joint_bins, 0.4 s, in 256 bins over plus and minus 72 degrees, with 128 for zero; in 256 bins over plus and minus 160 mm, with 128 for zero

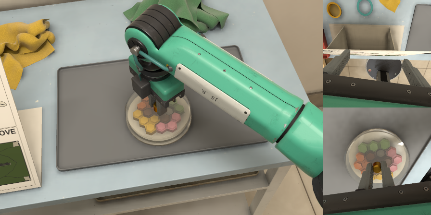R joints 72 35 -70 91 -105 98 105, 639 -187 53, 1 0 -100, -79 -61 -1, 17. L joints 113 38 -91 86 108 -105 50, 619 219 333, 0 0 -100, 0 -100 0, 110. Torso joints 555. Camera 202 -207 701, 55 2 -83, -1 -100 -3

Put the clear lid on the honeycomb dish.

128 128 128 128 128 128 128 97 128 128 128 128 128 128 128 255 128
